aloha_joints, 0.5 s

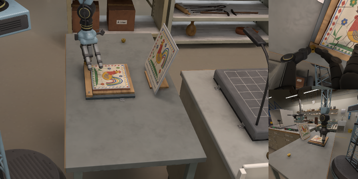R joints -9 61 -2 119 57 2 56, 559 66 71, 0 0 -100, -26 -97 0, 10, tips 0 -18 175, 30 126 155, 0 15 177, -30 127 155. Torso joints 761. Base. Camera -353 -1253 1013, 57 58 -58, 75 -66 7
[-0.156, 1.058, -0.027, 2.072, 0.988, 0.029, 0.985, 0.07, 0.000, -0.018, 0.175, 0.030, 0.126, 0.155, 0.000, 0.015, 0.177, -0.030, 0.127, 0.155, 0.761, 0.000, 0.000, 0.000]

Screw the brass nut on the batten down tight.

[-0.163, 1.064, -0.028, 2.072, 1.244, 0.025, 1.247, 0.00, 0.000, -0.018, 0.175, 0.030, 0.127, 0.155, 0.000, 0.010, 0.176, -0.030, 0.127, 0.155, 0.760, 0.000, 0.000, 0.000]
